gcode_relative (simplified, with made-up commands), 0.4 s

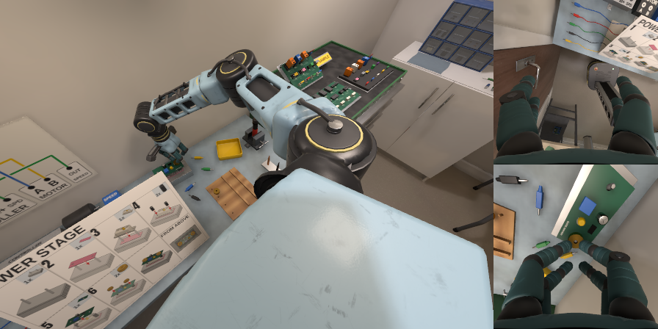R 546 -308 903, 2 -13 -99, 99 13 0, 9, tips 19 -13 131, 19 12 131, -19 12 131, -19 -12 131. L 412 410 1269, 0 0 -100, 0 -100 0, 112, tips 19 66 131, 19 -66 131, -19 -66 131, -19 66 131. Base. Head -60 56. Camera 90 -61 1494, 28 -49 -83, -86 -50 0

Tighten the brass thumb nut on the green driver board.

T1 G91 G1 X9.3 Y6.0 Z0.6 A0.2 B0.1 C34.0 S8.7
